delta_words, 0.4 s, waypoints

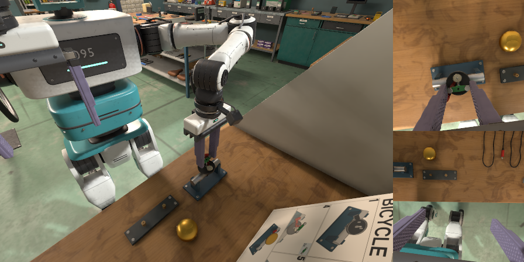R -259 210 257, 0 100 0, -79 0 -61, 128. L 27 416 380, 0 100 -1, -71 -1 -71, 44. Base. Camera 529, -1 63 78, 100 1 0

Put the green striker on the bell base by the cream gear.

R right 0 L down 4 tipaway 0 close 6 B500500500
